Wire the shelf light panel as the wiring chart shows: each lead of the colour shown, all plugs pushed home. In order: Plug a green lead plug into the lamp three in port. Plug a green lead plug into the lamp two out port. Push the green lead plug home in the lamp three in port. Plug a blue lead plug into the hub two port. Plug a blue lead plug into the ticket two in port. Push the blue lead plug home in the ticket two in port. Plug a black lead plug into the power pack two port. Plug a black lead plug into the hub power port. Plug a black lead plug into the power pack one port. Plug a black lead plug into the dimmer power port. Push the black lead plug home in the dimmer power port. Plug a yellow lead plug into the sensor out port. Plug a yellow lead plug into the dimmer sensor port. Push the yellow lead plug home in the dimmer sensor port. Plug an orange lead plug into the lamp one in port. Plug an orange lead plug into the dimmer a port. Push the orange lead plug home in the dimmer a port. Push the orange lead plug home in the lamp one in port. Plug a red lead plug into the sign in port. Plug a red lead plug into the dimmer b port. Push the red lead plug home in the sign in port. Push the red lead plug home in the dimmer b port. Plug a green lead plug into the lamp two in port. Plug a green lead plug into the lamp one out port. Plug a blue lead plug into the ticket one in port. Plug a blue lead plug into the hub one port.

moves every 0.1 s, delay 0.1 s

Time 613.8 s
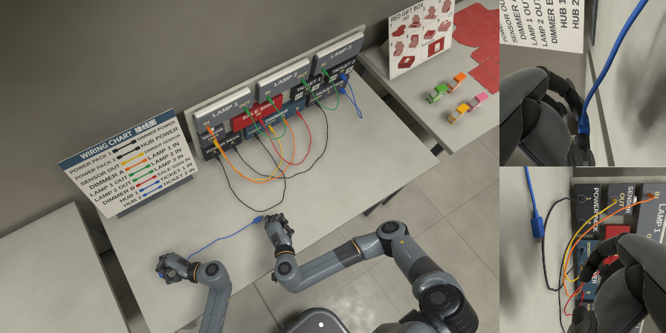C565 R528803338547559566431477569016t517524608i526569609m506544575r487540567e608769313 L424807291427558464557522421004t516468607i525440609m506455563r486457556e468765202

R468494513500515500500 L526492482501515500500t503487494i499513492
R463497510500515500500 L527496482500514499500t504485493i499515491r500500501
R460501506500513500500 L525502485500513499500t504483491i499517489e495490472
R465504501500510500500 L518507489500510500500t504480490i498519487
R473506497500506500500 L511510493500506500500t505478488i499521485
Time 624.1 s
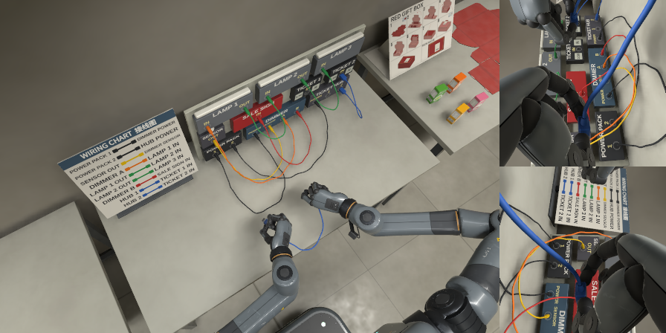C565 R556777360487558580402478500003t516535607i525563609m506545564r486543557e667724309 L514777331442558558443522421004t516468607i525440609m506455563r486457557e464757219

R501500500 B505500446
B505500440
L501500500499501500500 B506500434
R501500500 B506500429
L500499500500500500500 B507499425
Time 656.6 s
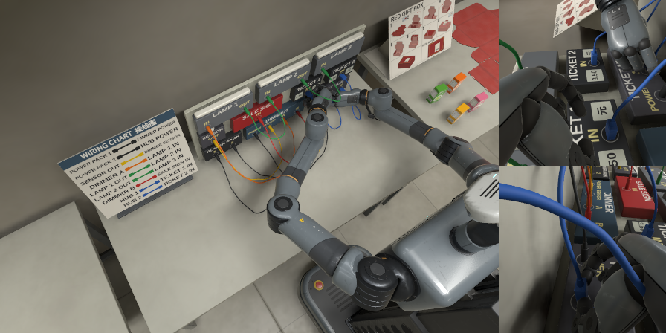C565 R586811480450552569414478455003t516535607i525563608m506545564r486543557e673767389 L557773454461555574421522443015t518475608i526432609m506456575r487460567e522741324

hold
R500499501 L499501501
R502499497
R504499494
R505498493 L500500500
R503498497 L502499500
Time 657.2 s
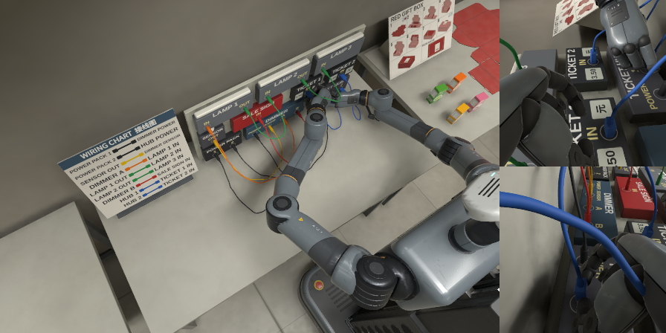C565 R586811479450552570414478455003t516535607i525563609m506545564r486543557e675767388 L556774454461555574421522442015t518475608i526432609m506456575r487460567e522740324

R500499501
R499500502
R499500501 L499501500
hold
hold
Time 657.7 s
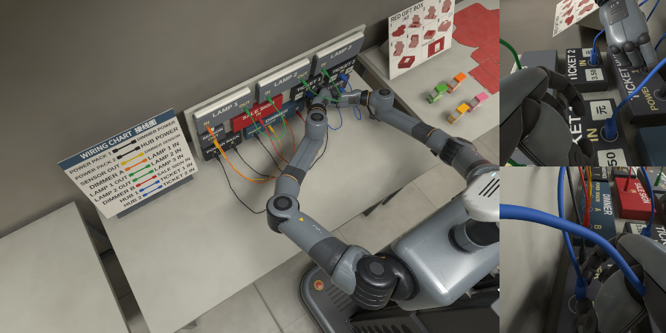C565 R586811479450552570413478455003t516535607i525563609m506545564r486543557e676767388 L556774454461555574421522442015t518475608i526432609m506456575r487460567e522741324

R499500501
R498501503
R498501503
R498501503
R498500503
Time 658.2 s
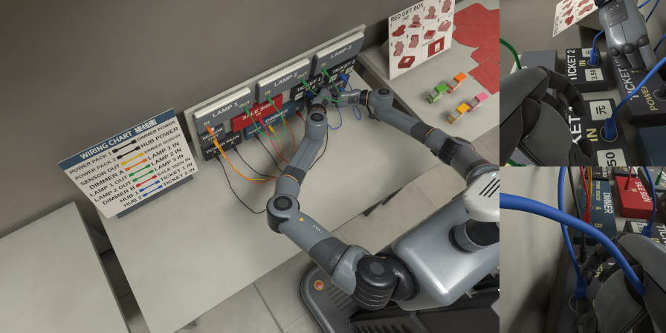C565 R586811480450552570413478455003t516535607i525563609m506545564r486543557e675767389 L556774454461555574421522443015t518475608i526432609m506456575r487460567e522741324

R498499502
R498499503 L499500499
R497499504
hold
R497499505 L499500501
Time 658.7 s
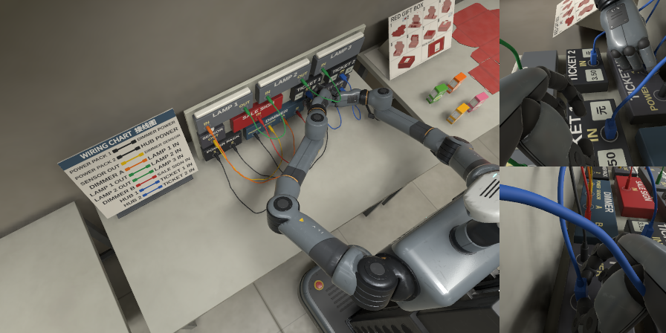C565 R586811480450552569414478455003t516535607i525563608m506545564r486543557e673767389 L557774454461555574421522443015t518475608i526432609m506456575r487460567e522741324

hold
hold
hold
R499499500
R502499497
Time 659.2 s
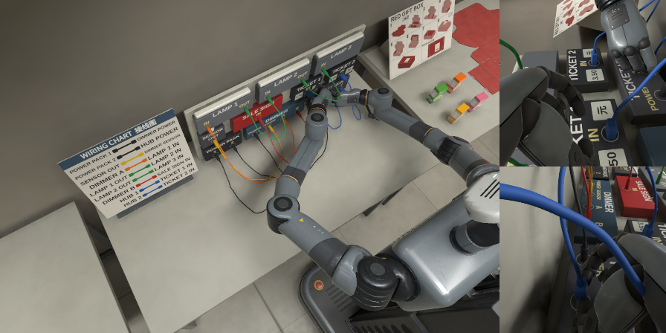C565 R586811480450552570414478455003t516535607i525563608m506545564r486543557e673767389 L557773454461555574421522443015t518475608i526432609m506456575r487460567e522740324

R504499494
R505499493
R504500497 L502499500
R501500502
R499501503
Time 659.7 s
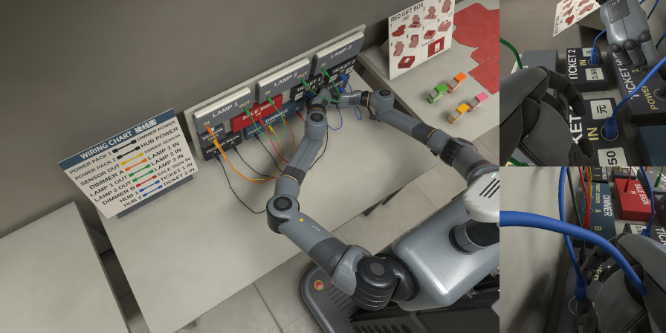C565 R587811479450552570414478455003t516535607i525563609m506545564r486543557e677767388 L556773454461555574421522443015t518475608i526432609m506456575r487460567e522741324

hold
hold
hold
L500500499
hold
R499500500
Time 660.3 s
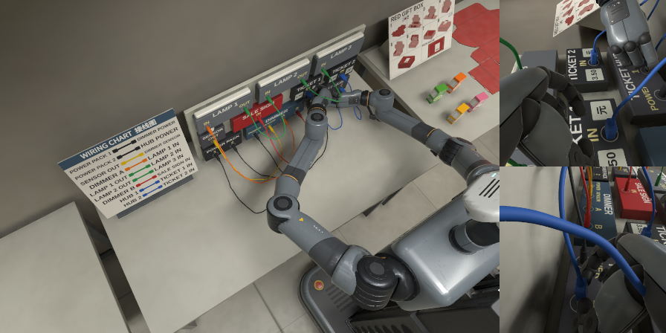C565 R587811479450552570413478455003t516535607i525563609m506545564r486543557e676767388 L557774454461555574421522443015t518475608i526432609m506456575r487460567e522741324

hold
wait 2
R499501501
R498502503
R497501503 L499500500
R498500503
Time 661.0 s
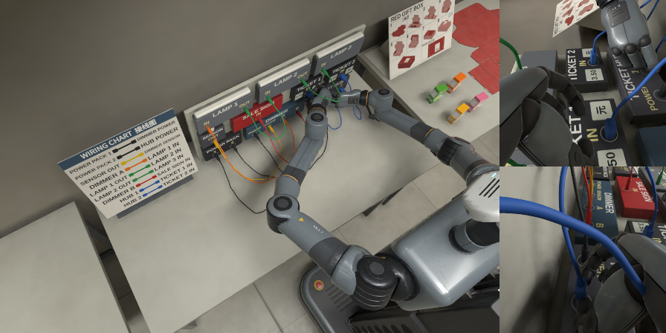C565 R586812480450552570413478455003t516535607i525563609m506545564r486543557e674767388 L556774454461555574421522443015t518475608i526432609m506456575r487460567e522741324

R499499503
R499499503
R498499503
R498498504 L500500500
hold
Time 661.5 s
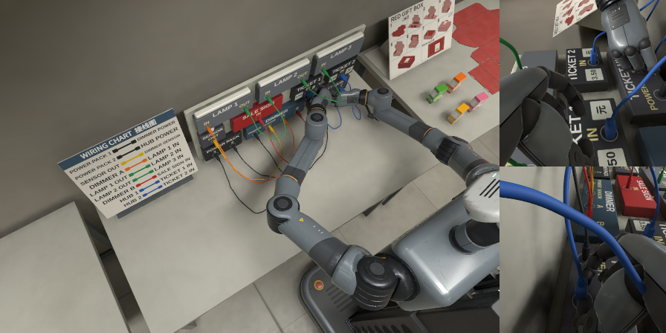C565 R585812481450552570414478455003t516535607i525563609m506545564r486543557e672767389 L556774454461555574421522443015t518475608i526432609m506456575r487460567e522741324

R498499504
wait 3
R497499504
R497499505
R497499506
R496499507
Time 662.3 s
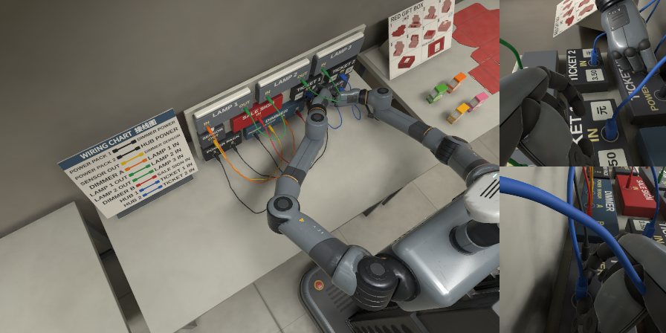C565 R585812481450552569414478455003t516535607i525563608m506545564r486543557e672766389 L557773454461555574421522443015t518475608i526432609m506456575r487460567e522741324

hold
R496499507
R495499508
hold
R495499508
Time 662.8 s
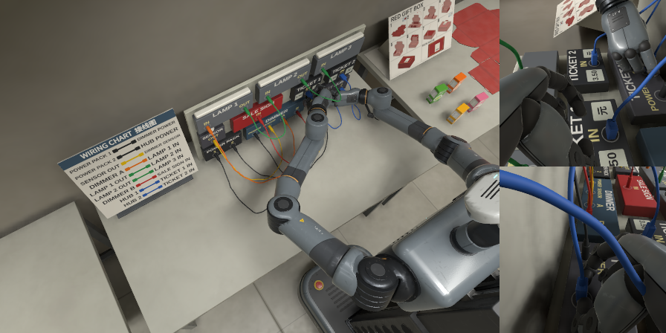C565 R585812482450552570414478455003t516535607i525563608m506545564r486543557e671766390 L557773453461555574421522443015t518475608i526432609m506456575r487460567e522741324

hold
hold
R498500504
hold
R499501502 L500501501
R500501500
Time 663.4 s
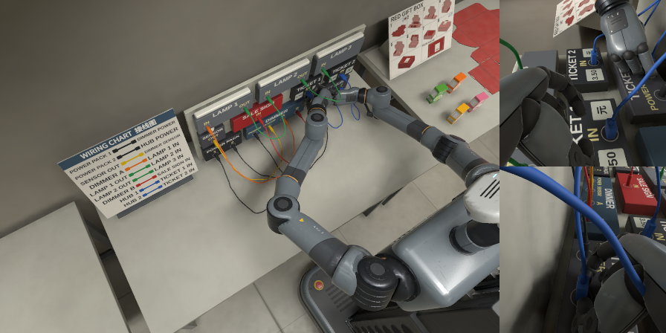C565 R585811483450552570414478455003t516535607i525563608m506545564r486543557e670766390 L556773454461555574421522443015t518475608i526432609m506456575r487460567e522741324

R500501499
R500501499
R500501498
hold
hold
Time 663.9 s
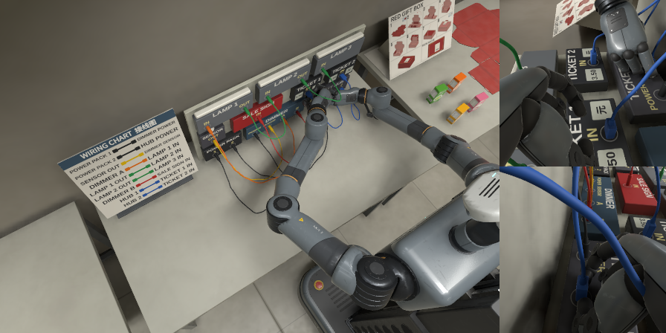C565 R585811482450552570413478455003t515535607i525563609m506545564r486543557e671766390 L556774454461555574421522442015t518475608i526432609m506456575r487460567e522741324

hold
R503501494
R506502489
R506507490499500500500
R503510494
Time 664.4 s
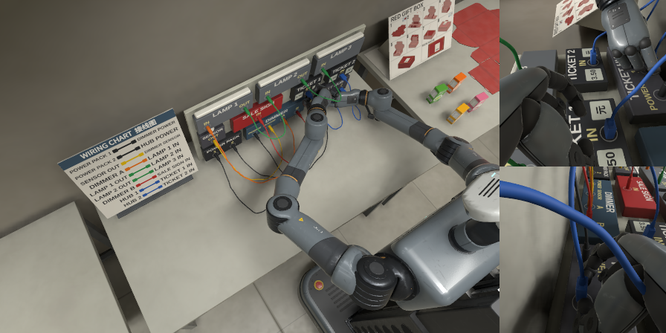C565 R586812480451552570413478455003t515535607i525563609m506545564r486543557e674767388 L556774454461555574421522443015t518475608i526432609m506456575r487460567e522741324

R499511497499500500500
R498509499
R499508499499500500500
R499507499
R499507499
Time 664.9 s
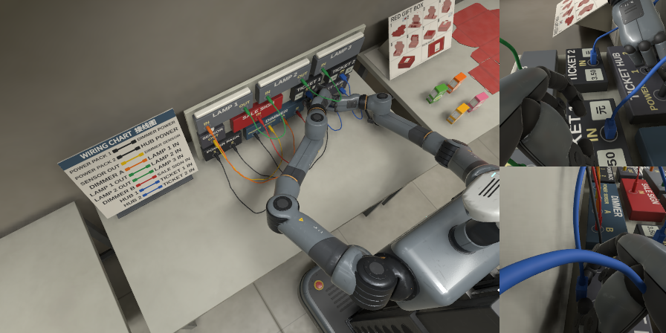C565 R586818478451554568413477456003t515535607i525563609m506545564r486543557e673769387 L556774454461555574421522443015t518475608i526432609m506456575r487460567e522741324

R500507499499500500500t506523486i498478486
R500505500t505516491i499484491m500499502r500499502
Rt503502497i500495497m500500506r500499505
Rt502491501i500504500m500499510r500498509
Rt502490500i501506500m500500509r500498507
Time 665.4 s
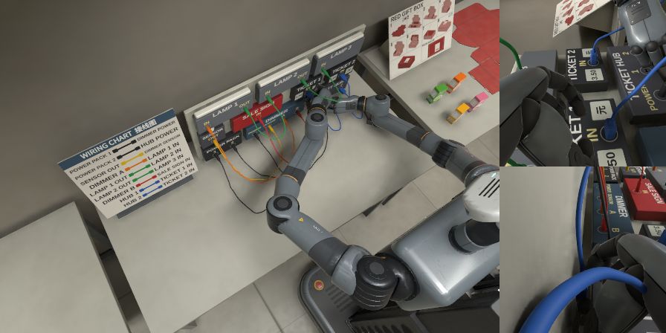C565 R586820478451555568413477456003t515534607i525562609m506544566r487542559e671769387 L557774454461555574421522443015t518475608i526432609m506456575r487460567e522741324

Rt501490501r500499505
Rt501493500m500500502
Rt501495500
Ri500499500
Ri500499500
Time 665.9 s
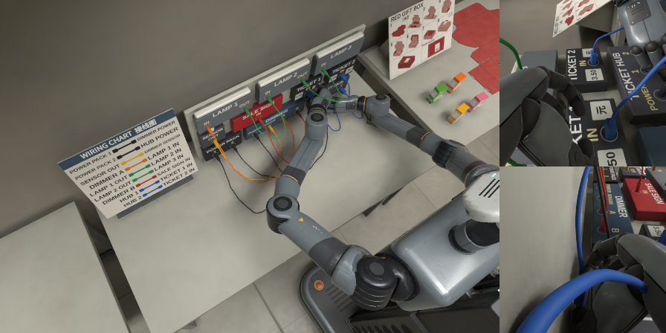C565 R586820478451555568413477456017t517523607i526568609m506544575r487540566e671769387 L556774454461555574421522443015t518475608i526432609m506456575r487460567e522741324

Rt501499500
Rt501500500
hold
Rt501500500
Rt501500500
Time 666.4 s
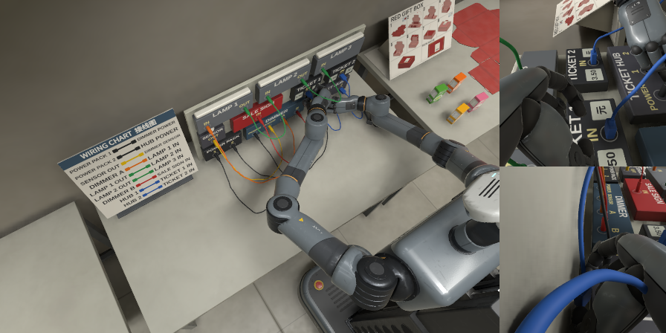C565 R586820478451555568413477456016t517523607i526567609m506544575r487540566e671769387 L557774454461555574421522443015t518475608i526432609m506456575r487460567e522741324

R502499497t500501500
R504497494t500500501i500499500
R503497495t500504501i500495501
R501498498t500504500i500495500
Rt500505500i500495500
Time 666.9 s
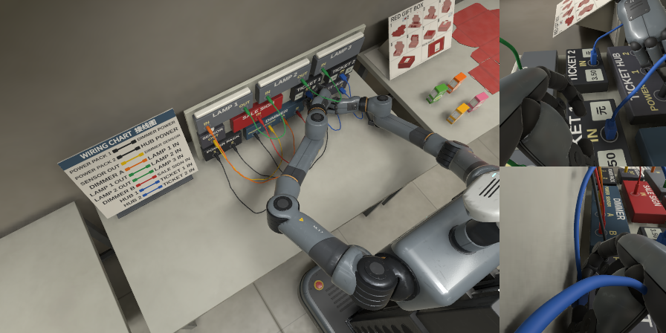C565 R587819476451555568413477456013t518525608i526565609m506544575r487540566e674769386 L557774454461555574421522443015t518475608i526432609m506456575r487460567e522741324

Ri500495500 L498500500
Rt500502500i500495500
Rt500502500i500495500
Rt500500499i500498499
Rt500504498i499495497m500500498r500500498
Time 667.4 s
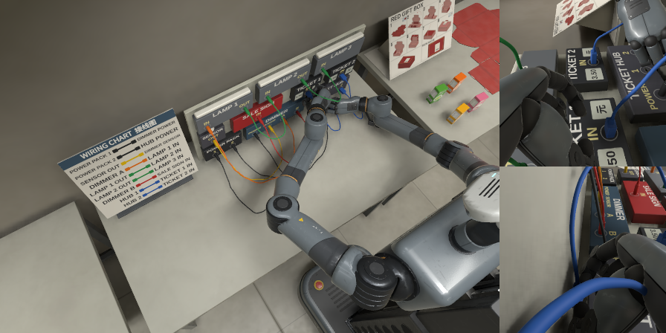C565 R587819476451555568413477456006t517529608i525559610m506544575r487540566e674770386 L556774454461555574421522443015t518475608i526432609m506456575r487460567e522741324

Rt501507497i500493496m500500497r500500497
hold
R500501500m500500497r500500497 L501500500
R500503500m500500497r500500497
R500503500m500500497
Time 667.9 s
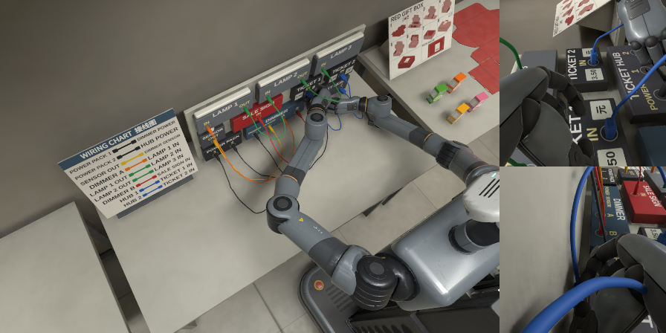C565 R587819476451555568413477456005t517530607i525558609m506544571r487540563e674770386 L556774454461555574421522443015t518475608i526432609m506456575r487460567e522741324

R501504500m500500497r500500497
hold
Rm500500497r500501497
hold
Ri499493497m500500497r500501498
hold
R501502500t502504499i499494498m500501498r500501499
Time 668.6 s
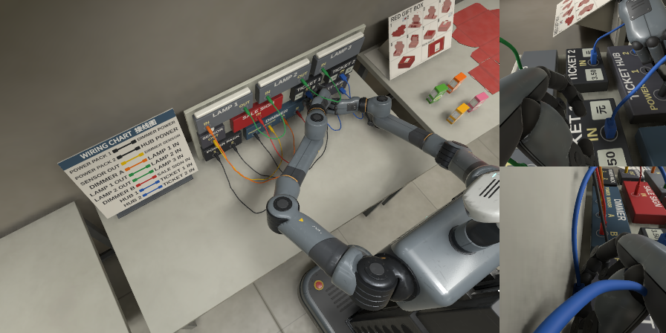C565 R587820476451555568413477456005t516530607i525558609m506544565r487542557e674770386 L556774454461555574421522443015t518475608i526432609m506456575r487460567e522741324

R501500500r500501499
Rt502503499i500497498m500500501r500500501
Rt502501500i500501499m500500506r500499505
Rt501499500i500505499m500499510r500498507
Rt501498501i500505500
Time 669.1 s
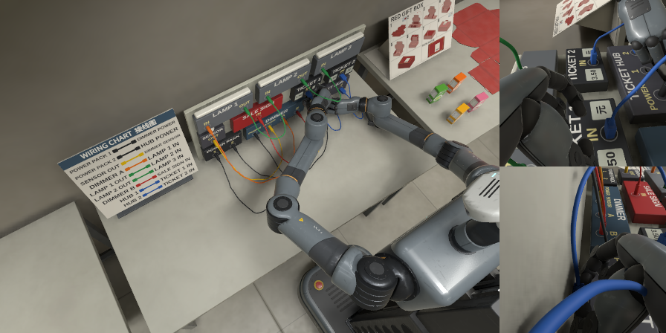C565 R587820476451555568413477456006t516530607i525560609m506544567r487541560e674770386 L556774454461555574421522443015t518475608i526432609m506456575r487460567e522741324

Ri500505500m500500505r500499505
Rt501499500i500502500m500500502r500500504
R501500499t501499500
R501500497t501502500i500498500m500500501
R501500497t500505500i500495500
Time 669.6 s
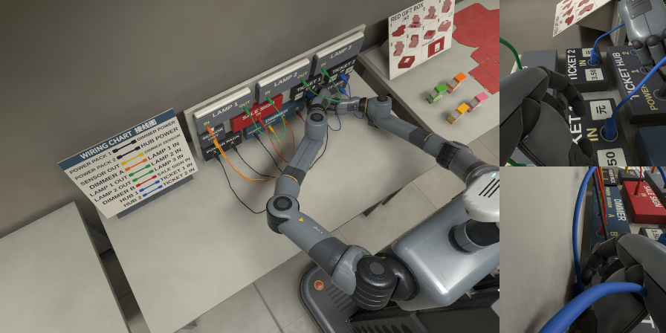C565 R587820476451555568413477456010t518528608i526565609m506544574r487540567e674770386 L556774454461555574421522443015t518475608i526432609m506456575r487460567e522741324

hold
Ri500495500
Rt500500499i500498499m500500499r500500499
Rt500501499m500500497r500500497
Ri500497498
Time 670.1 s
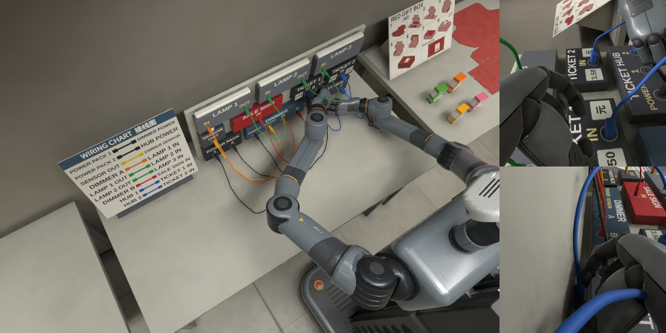C565 R587820475451555568413477456006t517530608i525561609m506544574r487541566e675770385 L556774454461555574421522443015t518475608i526432609m506456575r487460567e522741324

R500500500m500500497r500500497
R501501500m500500497r500500497
R501502500
R500503500
hold
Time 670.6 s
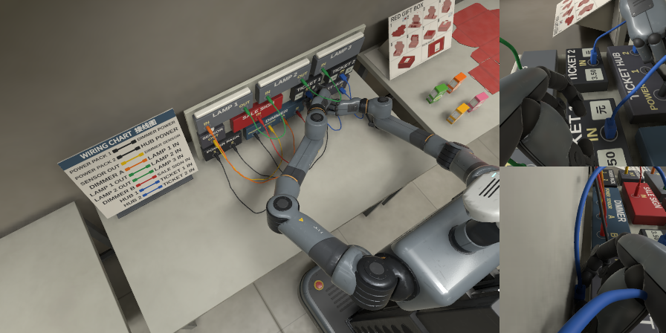C565 R587820475451555568413477456006t517530608i525560609m506544570r487541562e675770385 L556774454461555574421522443015t518475608i526432609m506456575r487460567e522741324

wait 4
Rt502508497i500493497
R501501500t503516492i499486492m500500499r500501499
R501500500t504524487i498479486m500500497r500501498
R500493500r500500497
R500486500t505524487m500500497r500501497
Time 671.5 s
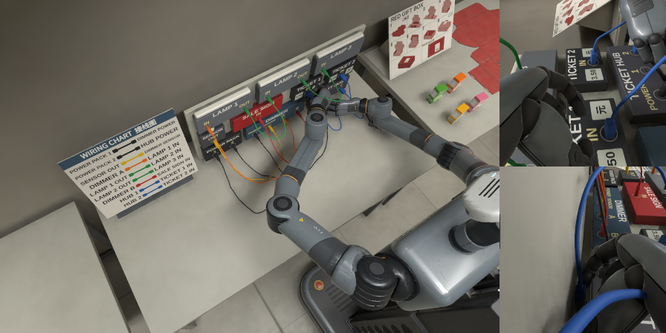C565 R588820475451555568413477456004t516531607i525560608m506544569r487541561e675770386 L556774454461555574421522443015t518475608i526432609m506456575r487460567e522741324

R500485500t505525486i498478485m500500497
R500489501501500500500t506525486r500501498
R500491501
R500491502t506525485i498477484m500501499r500501499
R500492502
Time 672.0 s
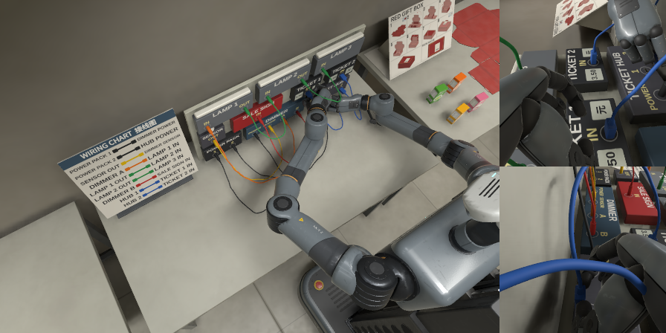C565 R587814475451554568413477456004t515532608i525560609m506544564r487542557e678768386 L556774454461555574421522443015t518475608i526432609m506456575r487460567e522741324

R499492502
R499495501500500499500
hold
hold
hold
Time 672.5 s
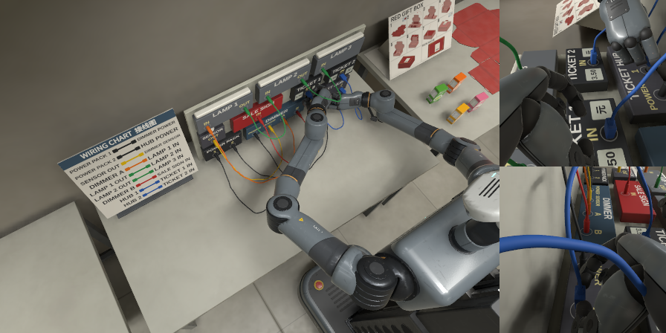C565 R587811476451554568413478456004t515532608i525559609m506545564r486543557e679767388 L556774454461555574421522443015t518475608i526432609m506456575r487460567e522741324

R499500502499500502500
R498500504498500504500
R497500504
R498500504
R499499503
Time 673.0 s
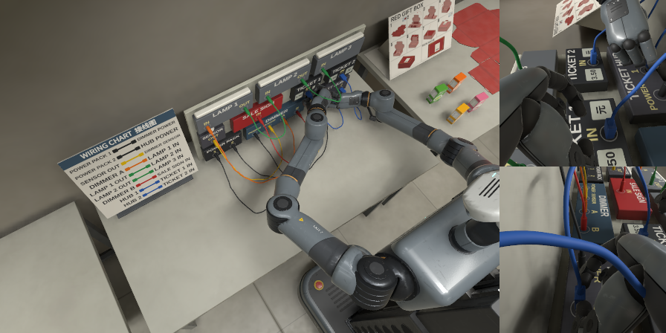C565 R586811478449554567414474456004t515532608i525559609m506545564r486543557e677767388 L556774454461555574421522443015t518475608i526432609m506456575r487460567e522741324

R499499502
R498500502
R498500503
R498500503
R497500504
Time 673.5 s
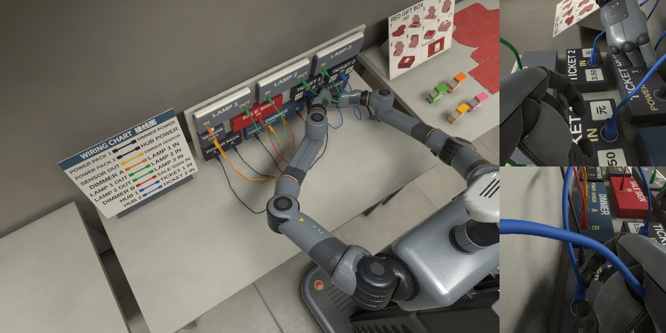C565 R586811478449554567414474456004t515532608i525559609m506545564r486543557e675767388 L557774454461555574421522443015t518475608i526432609m506456575r487460567e522741324

R496500504
R496500505
hold
L498501501
R497500503
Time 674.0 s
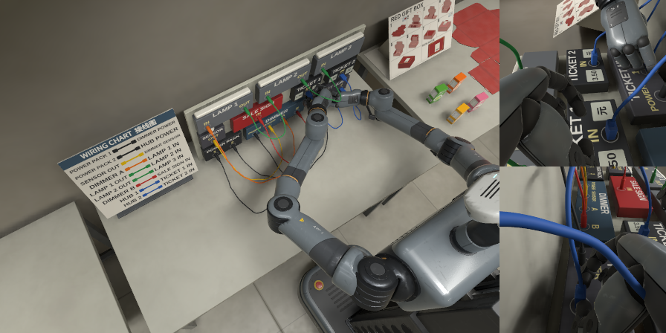C565 R586811479449554567414474456004t515532608i525560609m506545564r486543557e674767389 L557773454461555574421522443015t518475608i526432609m506456575r487460567e522741324

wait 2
R497500503
R497500504
hold
R496500505
hold
R496500506
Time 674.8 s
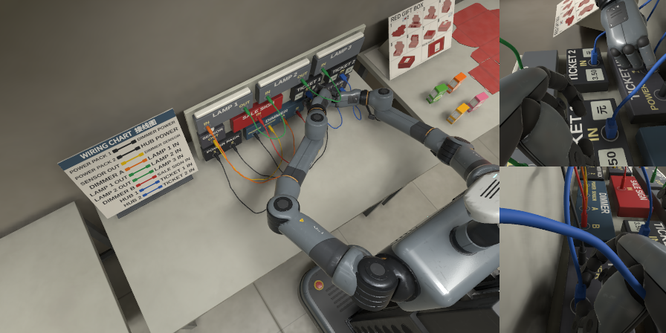C565 R586811479449554567414474456004t516532608i525560609m506545564r486543557e674767389 L556773454461555574421522443015t518475608i526432609m506456575r487460567e522741324

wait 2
R496500506
R496500507
hold
R496501507
hold
R497500507 L499502502
R496499507
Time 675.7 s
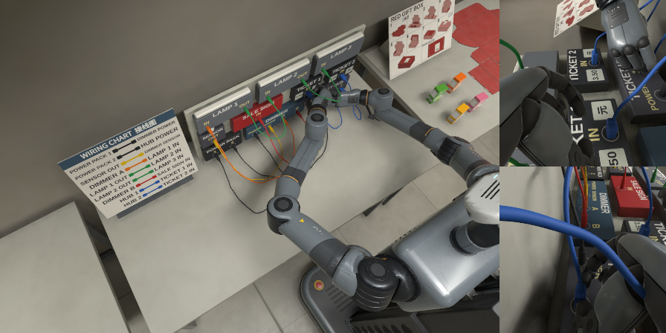C565 R586811479449554567414474456004t516532607i525560609m506545564r486543557e673766389 L557773453461555574421522443015t518475608i526432609m506456575r487460567e522741324

hold
R495499506
R494500506
R495500506
R496500506
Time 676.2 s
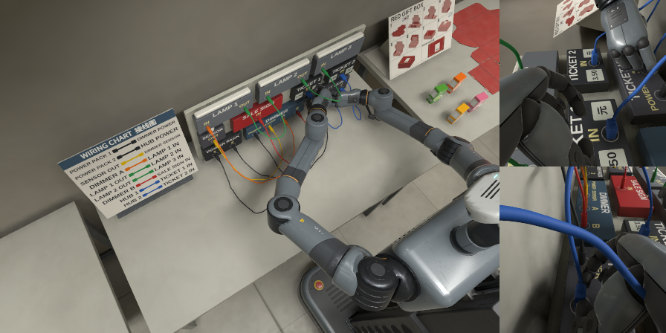C565 R585811479449554567414474456004t516532607i525560609m506545564r486543557e673766389 L557773454461555574421522443015t518475608i526432609m506456575r487460567e522741324

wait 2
R496500506501500499500
R495500506502500497500
R495500505502500496500
R495500505502500497500
R495500505502500497500
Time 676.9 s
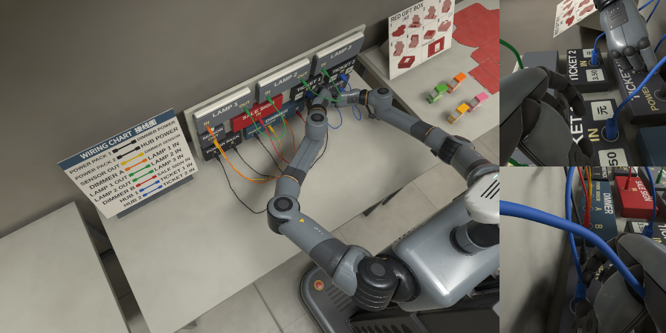C565 R585811479451555568413478455004t516531607i525559609m506545564r486543557e674766390 L557773454461555574421522443015t518475608i526432609m506456575r487460567e522741324

R495500505502500497500
R495500506501500499500
R495500506499500502500
hold
hold
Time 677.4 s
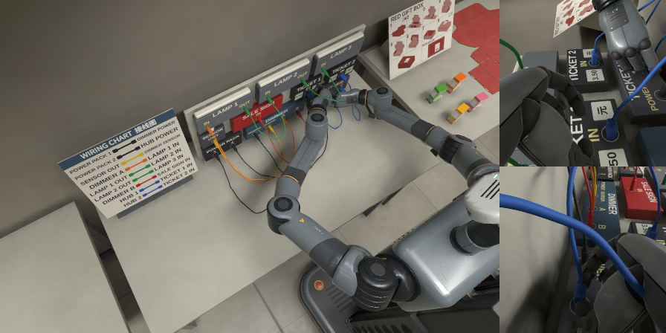C565 R585811479453555569413481455004t516531607i525559609m506545564r486543557e675765390 L557773454461555574421522443015t518475608i526432609m506456575r487460567e522741324

R496500504
R497500502
R498500500
R499500498
R499500498 L500500500
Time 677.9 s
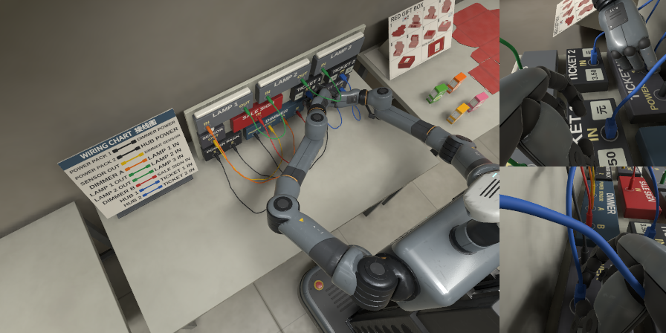C565 R585811479452554569413480456004t516531608i525559609m506545564r486543557e675765390 L556774454461555574421522443015t518475608i526432609m506456575r487460567e522741324

hold
R497500500
R496500501 L500500500
R496500502
R496500503
